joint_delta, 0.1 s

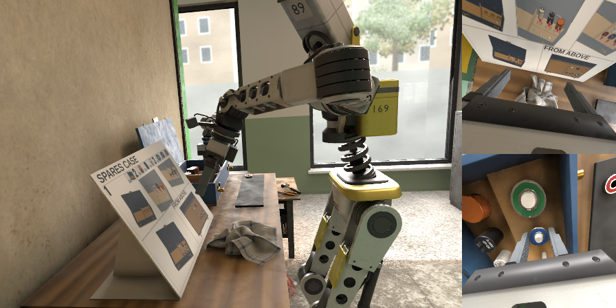R joints 86 53 -104 83 -90 73 -57, 491 -326 63, 0 0 -100, -100 5 0, 38. L joints 115 71 -119 127 72 -66 57, 431 276 181, 42 -2 -91, -5 -100 0, 110. Torso joints 442. Base. Camera 310 1045 403, 7 -98 -19, -100 -5 -6

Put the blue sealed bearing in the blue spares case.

R499500500499500499500511 B500500500
